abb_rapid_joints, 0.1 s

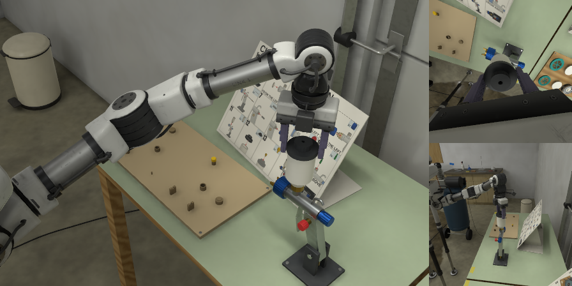R joints 14 106 71 47 -89 -114 99, 745 -391 309, 0 -1 -100, 31 -95 1, 64. Torso joints 626. Base. Camera -36 -702 1030, 63 42 -65, 55 -83 -1
MoveAbsJ [13.6,105.8,71.0,47.0,-89.4,-114.2,98.7], vmax, fine, tool0;
g_MoveTo 64.2;
Set_torso [626.1];
Set_base [0.0,0.0,0.0];

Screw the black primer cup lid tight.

MoveAbsJ [13.5,106.2,71.9,47.0,-90.4,-113.9,109.7], vmax, fine, tool0;
g_MoveTo 57.7;
Set_base [-0.1,-0.1,0.0];
